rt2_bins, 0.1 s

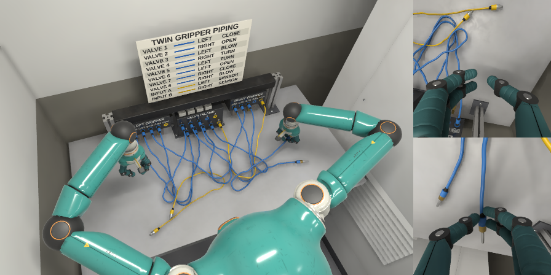R 378 -461 90, 5 -25 -97, 97 24 -1, 6, tips 0 -12 145, 12 9 146, -12 12 146. L 504 175 202, 1 0 -100, 0 100 0, 15, tips 0 17 146, 12 -16 146, -12 -15 147. Base. Camera -44 247 1128, 48 -32 -82, -53 -85 2

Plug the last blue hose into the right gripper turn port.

0 140 130 135 118 123 150 255 128 128 128 128 128 128 128 128 128 128 128 128 128 128 128 224 128 128 128 128 128 128 128 128 128 128 128 128
